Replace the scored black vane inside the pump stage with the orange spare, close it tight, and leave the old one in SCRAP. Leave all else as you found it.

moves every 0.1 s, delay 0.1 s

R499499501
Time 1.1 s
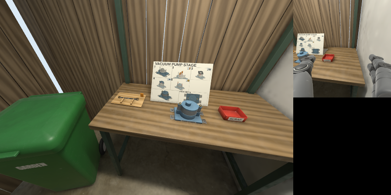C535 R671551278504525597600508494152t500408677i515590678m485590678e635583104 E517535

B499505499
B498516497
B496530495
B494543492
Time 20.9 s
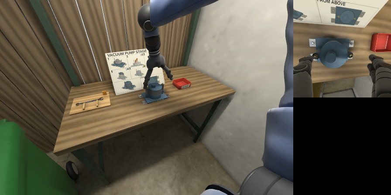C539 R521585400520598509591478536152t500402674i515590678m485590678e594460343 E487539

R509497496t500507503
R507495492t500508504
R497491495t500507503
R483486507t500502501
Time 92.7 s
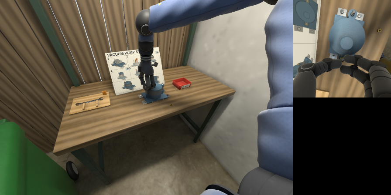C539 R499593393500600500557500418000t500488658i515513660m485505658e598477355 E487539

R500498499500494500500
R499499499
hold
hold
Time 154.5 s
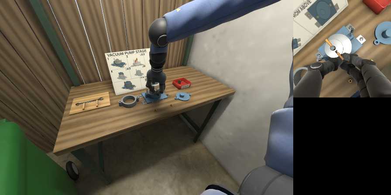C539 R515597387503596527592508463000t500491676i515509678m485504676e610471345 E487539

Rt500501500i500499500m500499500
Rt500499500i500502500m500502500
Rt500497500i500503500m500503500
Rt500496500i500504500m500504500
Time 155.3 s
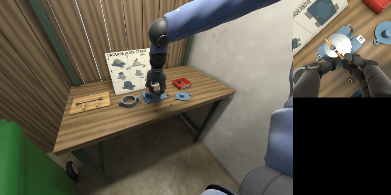C539 R515597387503596527592508463007t500485676i515515678m485512677e610471345 E487539

Rt500494501
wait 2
R500499499
R500499498t500496502
R500498497m500501500
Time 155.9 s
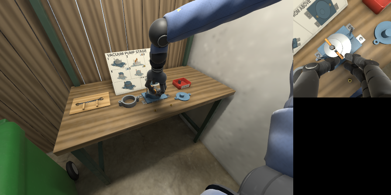C539 R515597387503596527592508463012t500481676i515516678m485515678e610471345 E487539

R500498497
R501499494t500499501
R502500490t500502500
R501500489t500503499
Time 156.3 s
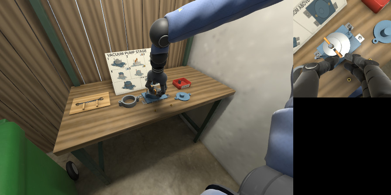C539 R516597385503596527592508462014t500479678i515516678m485516678e611471344 E487539

R498500489t500503499
R493501493
R489502499
R490502503t500501500
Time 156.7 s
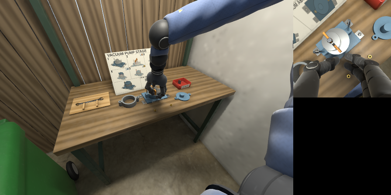C539 R513598382503596527592508463012t500482677i515516678m485516678e609471346 E487539

R494500505
R497499505
R497499503
R497498503
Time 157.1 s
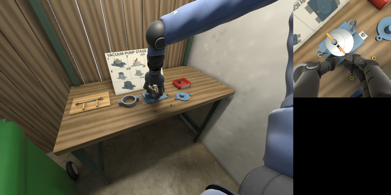C539 R512599385503596527592508462011t500483677i515516678m485516678e607472347 E487539

R497498503
R498499502
hold
R500497497
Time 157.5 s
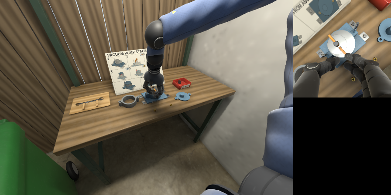C539 R511599386503596527592508463011t500483677i515516678m485516678e606472348 E487539

R502495494
R503490495
R504483498e509494490
R505480500e509493488
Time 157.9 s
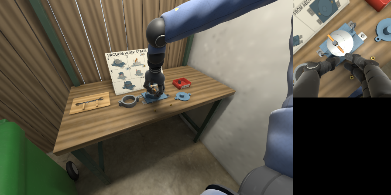C539 R513595385503596527592508463011t500483677i515516678m485516678e609470344 E487539

R504482500
R502487501
R501494500
hold
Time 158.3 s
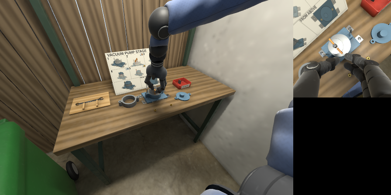C539 R514589385503596527592508463011t500483677i515516678m485516678e611468342 E487539

hold
Rm500501501
Rt500489504i500510503m500511504
Rt500469507i500531506m500534507
Rt500440504i500551506m500548505
Rt500441497i500552500m500559497
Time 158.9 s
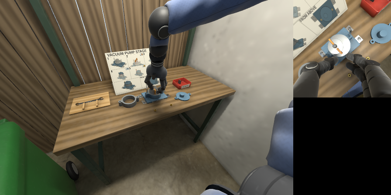C539 R514589385503596527592508462050t500463683i515535683m485536684e611468342 E487539

Rt500457493i500541495m500543494
Rt500462491i500528492m500527493
Rt500459488i500516495
Rt500455485
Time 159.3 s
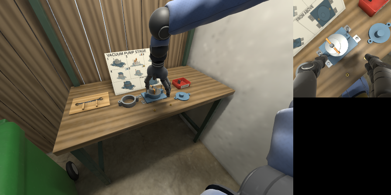C539 R515590385504596527592507462122t500442685i515586680m485587679e610468342 E487539

Rt500448481
Rt500447479
R498494500t500509499i500492500m500491500
R499481497t500525507i500488500m500487500
